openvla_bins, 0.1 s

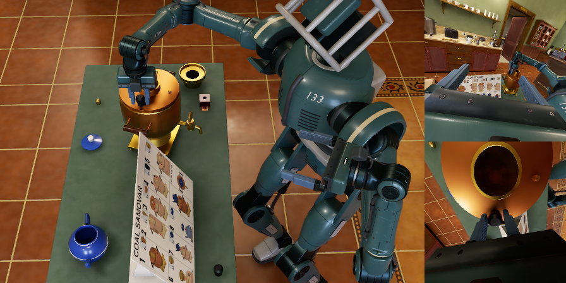R -223 -130 1663, 0 64 77, 100 1 -1, 33. L 182 27 1163, -91 -27 32, 41 -71 57, 110. Base. Camera 1462, 0 -65 -76

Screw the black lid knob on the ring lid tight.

128 128 128 128 101 97 77 128 128 128 128 128 128 255 128 128 128
